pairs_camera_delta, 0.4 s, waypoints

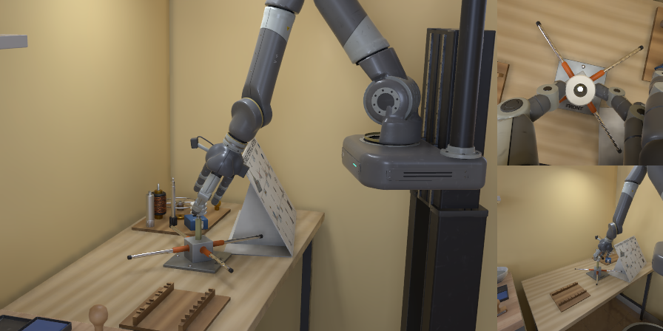R -127 100 1775, -49 84 25, 12 -23 97, 36, tips 0 -30 175, 30 107 171, 0 28 177, -30 97 176. Base. Camera 656, 2 -97 -22

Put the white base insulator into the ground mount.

position x=-1 y=+35 z=+9 rotation rx=+0.0 ry=+0.0 rz=+0.1 grip=-15 thumb thumb_x=+0 thumb_y=+29 thumb_z=-11 index index_x=+0 index_y=+2 index_z=-1 middle middle_x=+0 middle_y=-44 middle_z=-21 ring ring_x=+0 ring_y=+0 ring_z=+0 | base forward=+0 left=+0 turn_left=+0.0
